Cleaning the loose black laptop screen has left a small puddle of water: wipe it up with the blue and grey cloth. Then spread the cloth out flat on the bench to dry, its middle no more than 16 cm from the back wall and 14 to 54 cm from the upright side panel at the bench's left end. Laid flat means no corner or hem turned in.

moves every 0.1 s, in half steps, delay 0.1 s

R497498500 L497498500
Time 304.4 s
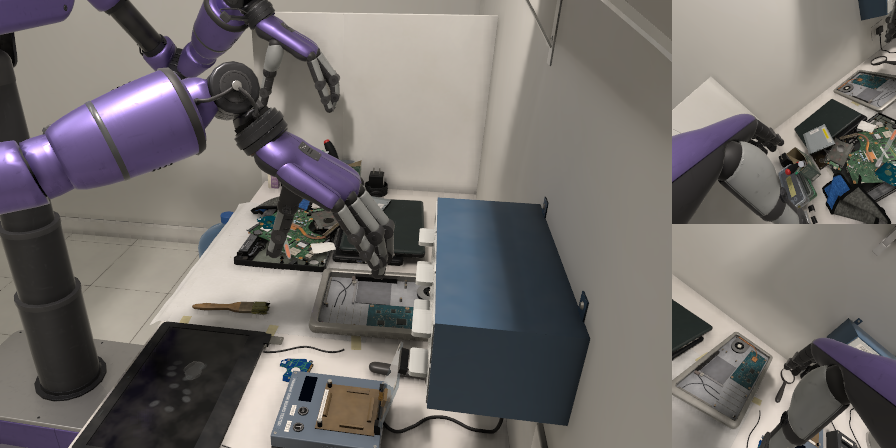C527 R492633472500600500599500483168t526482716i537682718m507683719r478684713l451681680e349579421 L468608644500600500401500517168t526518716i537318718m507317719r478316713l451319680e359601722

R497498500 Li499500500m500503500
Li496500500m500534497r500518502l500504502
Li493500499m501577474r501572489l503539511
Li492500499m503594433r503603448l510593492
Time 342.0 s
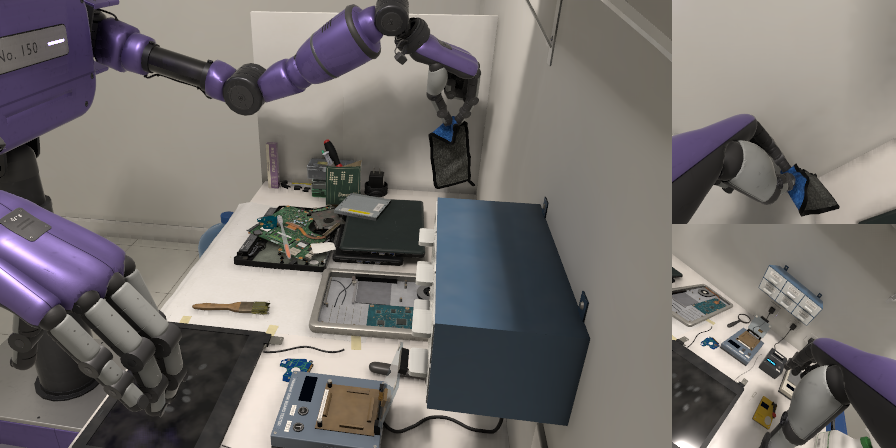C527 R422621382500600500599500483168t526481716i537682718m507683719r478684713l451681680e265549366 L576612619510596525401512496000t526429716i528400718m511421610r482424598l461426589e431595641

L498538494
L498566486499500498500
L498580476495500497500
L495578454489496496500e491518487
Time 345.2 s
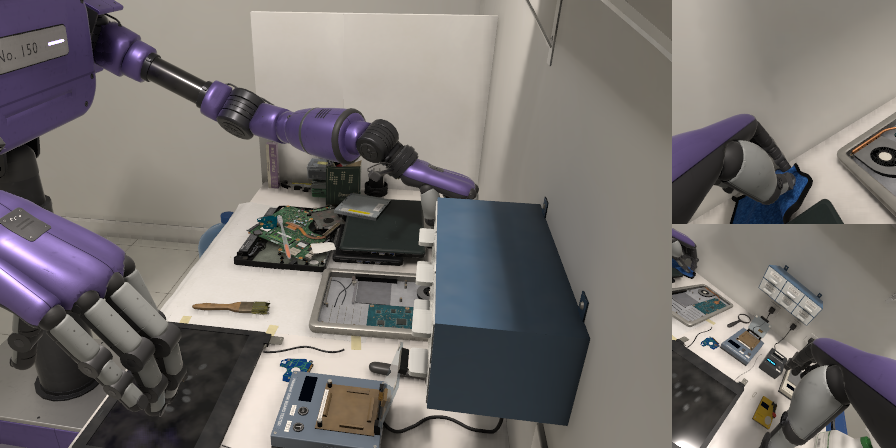C527 R422621382500600500599500483168t526481716i537682718m507683719r478684713l451681680e265549366 L575676556523596482405526517000t527429716i528400718m511421610r482424598l461426589e424615647

L503498534
L497496500
L492498470e509466443
L487500445e507462425
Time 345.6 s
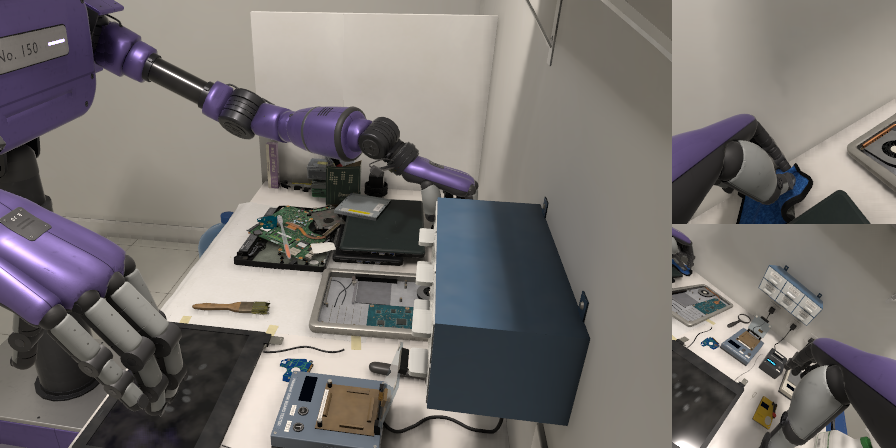C527 R422620382500600500599500483168t526481716i537682718m507683719r478684713l451681680e265549366 L575677560523595481405526517000t527429716i528400718m511421610r482424598l461426589e424617652

L486498441
L483496446
L486496459
L490496477
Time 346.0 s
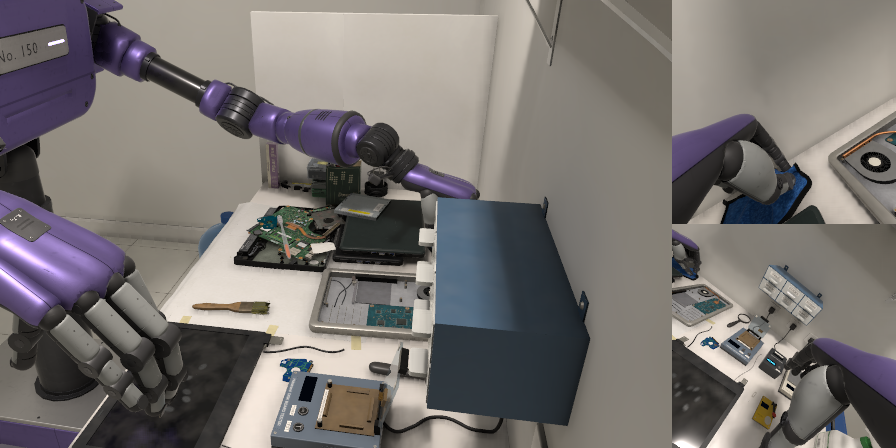C527 R422621382500600500599500483168t526481716i537682718m507683719r478684713l451681680e265549366 L573677548523596482405526517000t527429716i528400718m511421610r482424598l461426589e424613642

hold
hold
hold
hold
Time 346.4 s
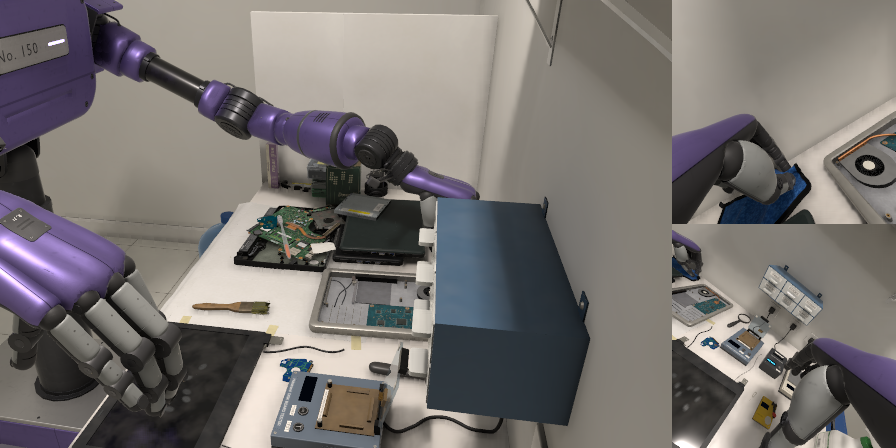C527 R422621382500600500599500483168t526481716i537682718m507683719r478684713l451681680e265549366 L573677547523596482405526517000t527429716i528400718m511421610r482424598l461426589e424613641

hold
L497496500
hold
hold
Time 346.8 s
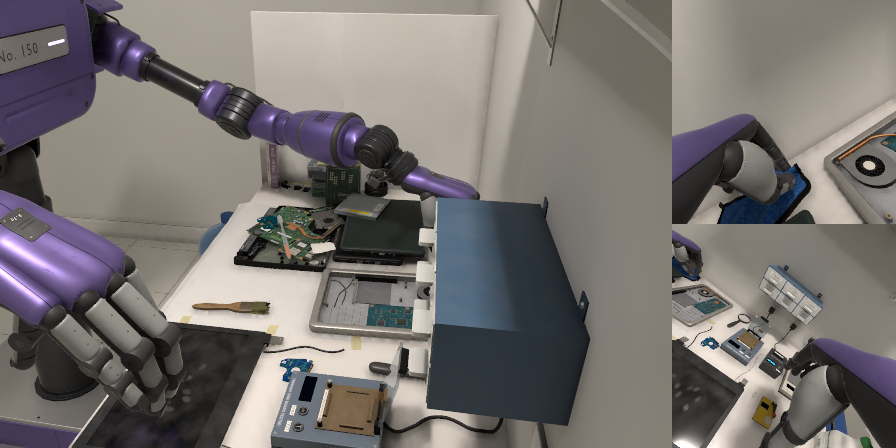C527 R422621382500600500599500483168t526481716i537682718m507683719r478684713l451681680e265549366 L573677546523596482405526517000t527429716i528400718m511421610r482424598l461426589e424613641

hold
hold
hold
Lt500499499i500503499m500501503r500501503l501501502
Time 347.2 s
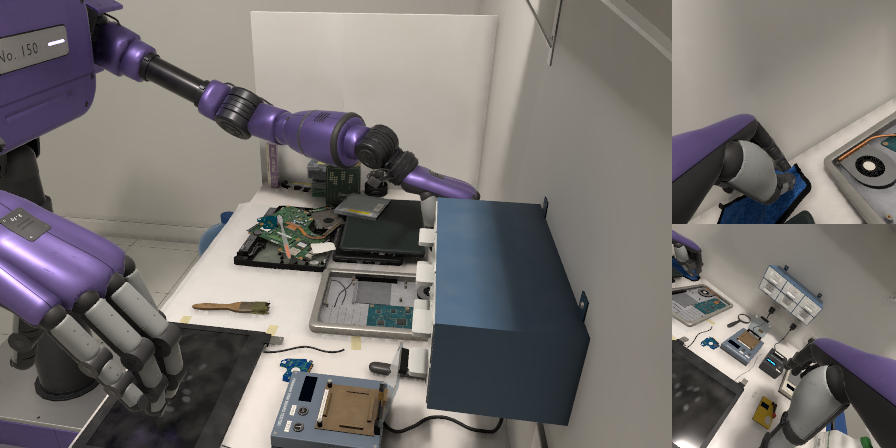C527 R422621382500600500599500483168t526481716i537682718m507683719r478684713l451681680e265549366 L573677546523596482405526517000t527429716i528400718m511421610r482424598l461426589e424613640

Lt500508501i500497501m500501507r500502507l502504508
Lt500513502i499493502m499502516r501506512l502504513
Lt500513502i499493502m499501510r500504513l501503511
hold
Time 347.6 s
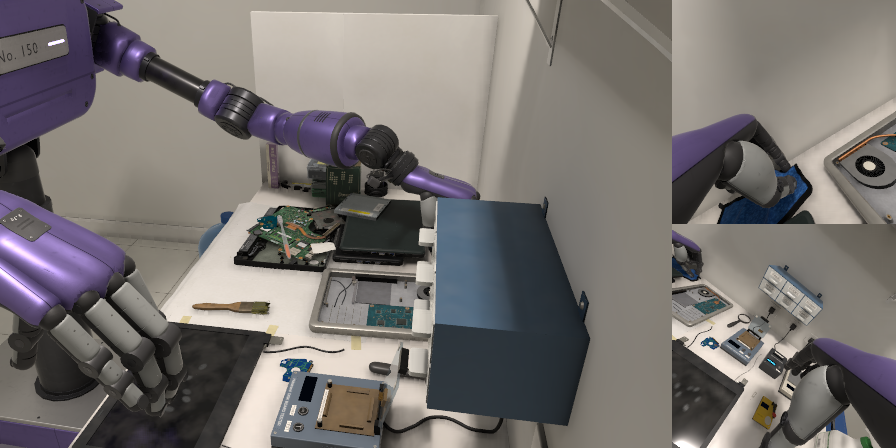C527 R422621382500600500599500483168t526481716i537682718m507683719r478684713l451681680e265549366 L573677546523596482405526517002t527438717i528395719m511424621r483429608l463431599e424613641

Lt499505501m500500504l500500503
L494502502t499504501m500500504r500500503l501500502
Lm500500504
L494504502m500500504
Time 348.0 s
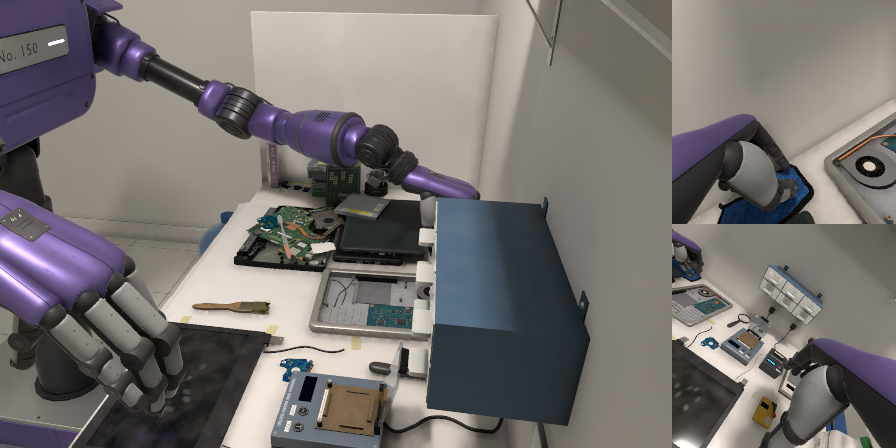C527 R422621382500600500599500483168t526481716i537682718m507683719r478684713l451681680e265549366 L573677546523596482405526517008t527442717i527393720m511424627r483430615l463431604e424613641

L494506500
L492506494t499504501
L488506486
L486504480
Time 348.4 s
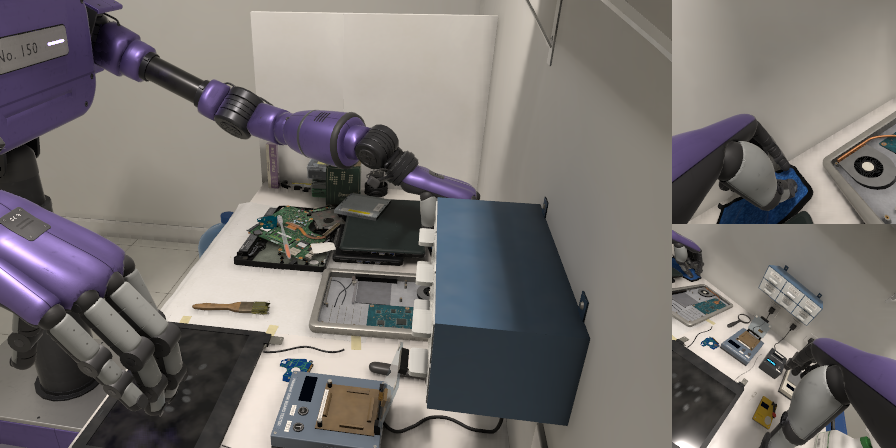C527 R422621382500600500599500483168t526481716i537682718m507683719r478684713l451681680e265549366 L573677545523596482405526517007t525442717i527393720m511424630r483430616l463431604e424613639

L485504479t501505502
L483504480t502506502
L484504482
L490506488
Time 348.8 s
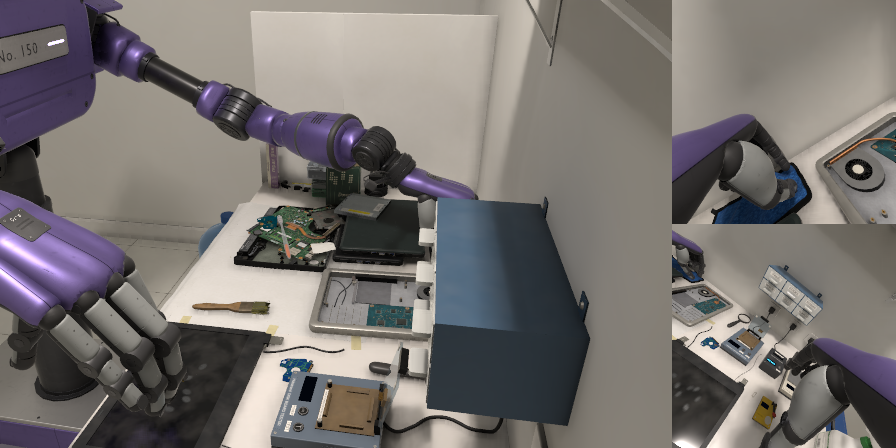C527 R422621382500600500599500483168t526481716i537682718m507683719r478684713l451681680e265549366 L571677541523596482405526517007t525442718i527393720m511424630r483430616l463431604e423613638

Lt502506501
hold
Lt503506501
L494502500
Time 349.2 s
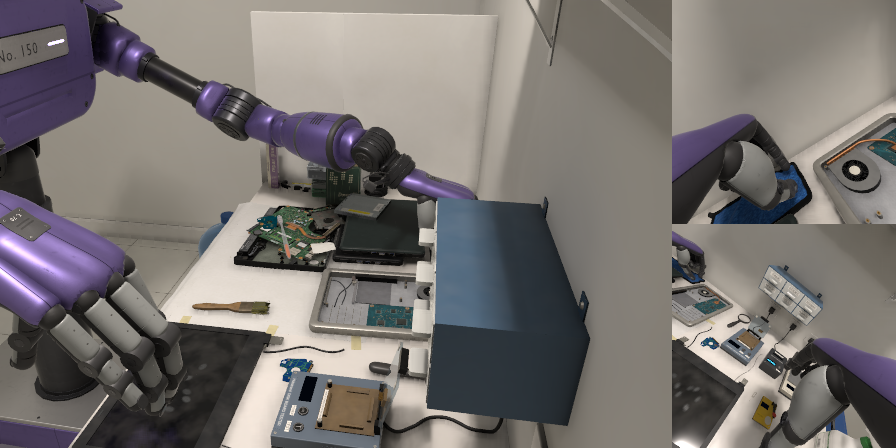C527 R422621382500600500599500483168t526481716i537682718m507683719r478684713l451681680e265549366 L571677541523596482405526517008t526443717i527393720m511424630r483430616l463431604e423613637

L492486499e506472476
L489466499e513466491
L479436497e514468501
L467416492t499497500
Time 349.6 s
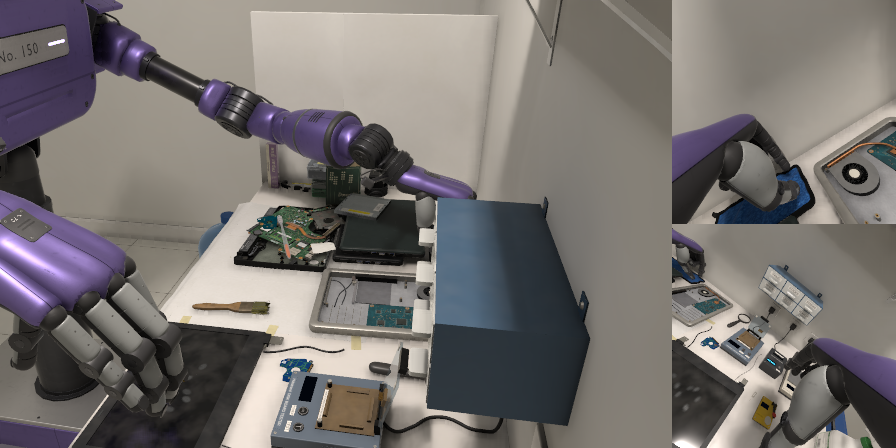C527 R422621382499600500599501483168t526481716i537682718m507683719r478684713l451681680e265549366 L569673540524595482405527516013t528448719i527393720m511424630r483430616l463431604e424612640

L444420477t499496499
L426438466t498496499
L415454457
L414458455e497498481
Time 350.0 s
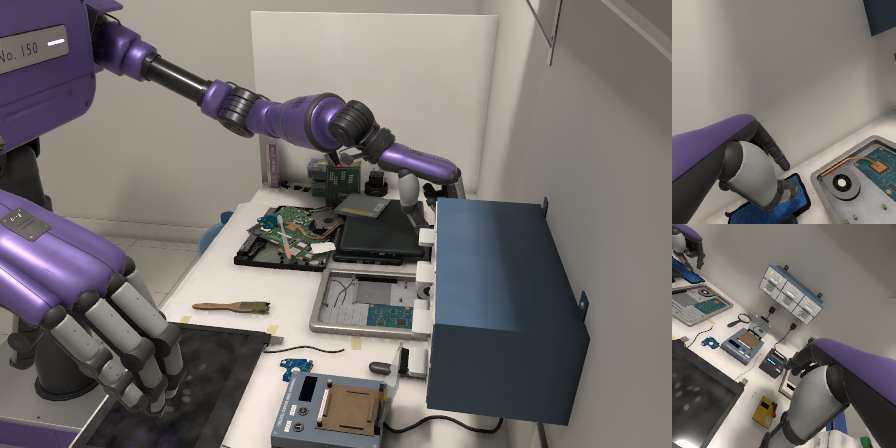C527 R422621382499600500599501483168t526481716i537682718m507683719r478684713l451681680e265549366 L557657535526595481405529515009t527444718i527393720m511424630r483430616l463431604e425614648

L410460453e499494477
L411456455e499494472
L415458457e500492469
L422464459e500490466
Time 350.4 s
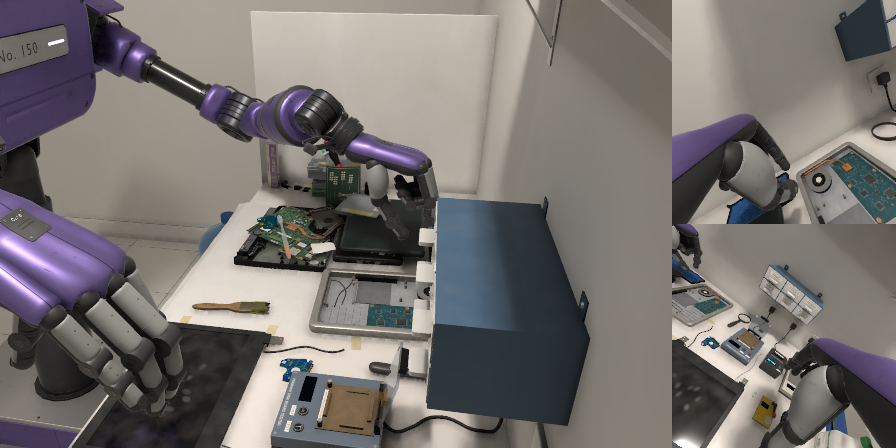C527 R422621382499600500599501483168t526481716i537682718m507683719r478684713l451681680e265549366 L536647525526595481406529515009t526444718i527393720m511424630r483430616l463431604e423619648

L439472468
L459482480m499500500
L479490491
L492496497
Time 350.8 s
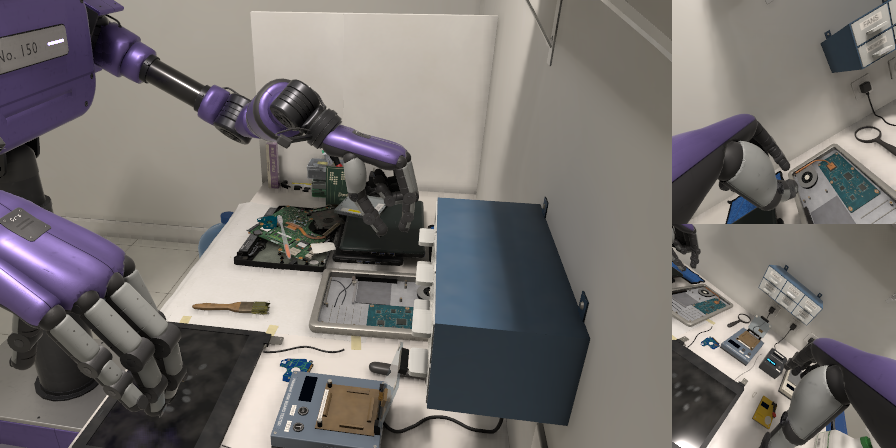C527 R422621382500600500599500483168t526481716i537682718m507683719r478684713l451681680e265549366 L527643521525595482405528516009t526444718i527393720m511424630r483430616l463431604e422619646

hold
Li501500500
Lm499500500
hold
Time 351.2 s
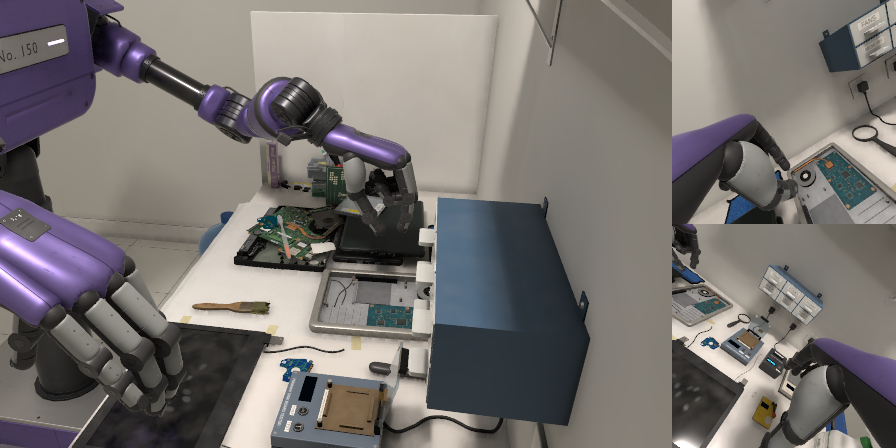C527 R422621382500600500599500483168t526481716i537682718m507683719r478684713l451681680e265549366 L526643520523596482405526517009t526444718i528393720m510424630r483430616l463431604e422618645

hold
Lm499500500
hold
Lm499500500
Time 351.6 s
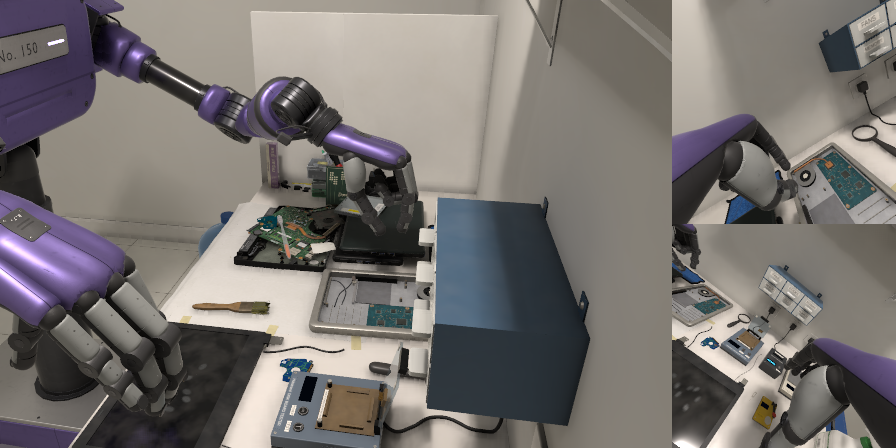C527 R422621382500600500599500483168t526481716i537682718m507683719r478684713l451681680e265549366 L526643520523596482405526517008t526443718i529393720m509424630r483430616l463431604e422618645

Li501500500m499500500
Lm498500500
Lm499500500
Li501499500m499500500
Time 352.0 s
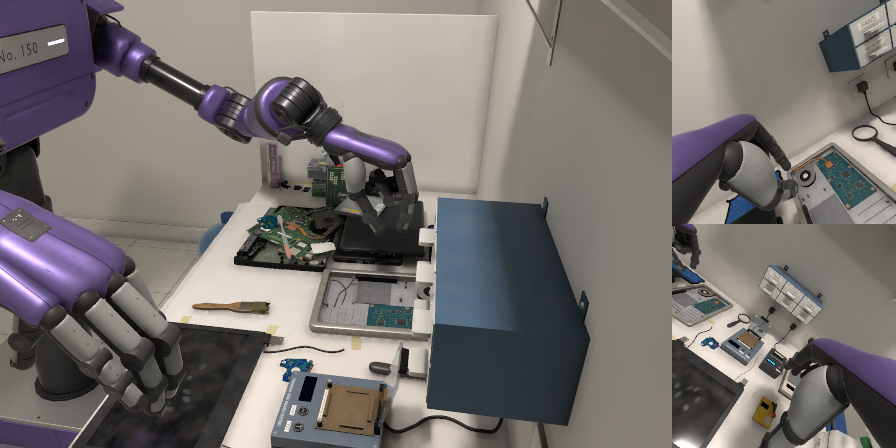C527 R422621382500600500599500483168t526481716i537682718m507683719r478684713l451681680e265549366 L526643521523596482405526517008t526443718i530394720m508424630r483430616l463431604e422618645

Li502499500
Lm499500500
hold
Lm499500500
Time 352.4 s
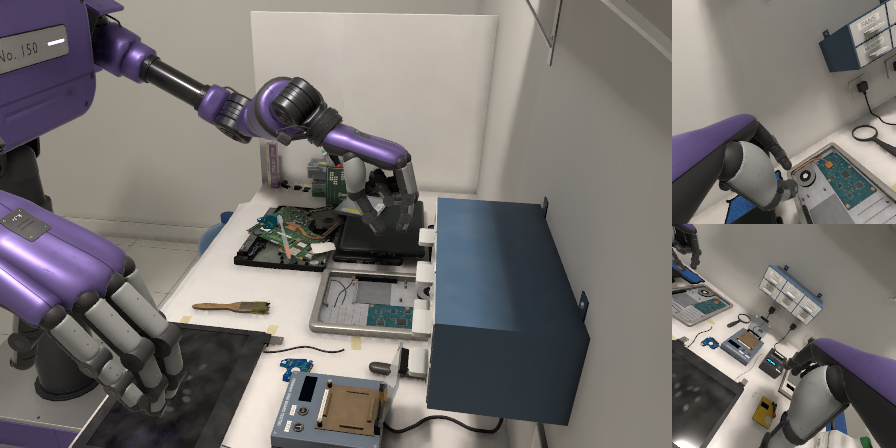C527 R422621382500600500599500483168t526481716i537682718m507683719r478684713l451681680e265549366 L526643521523596482405526517008t526443718i532394719m507423630r483430616l463431604e422618645

Li500499500
Li501499500
Lm499500499
hold
Lm499501499
Li500499500m499501500
Li501499500
Lm498500500
hold
hold
Li501499501
Lm498500500
hold
Li500499500
done
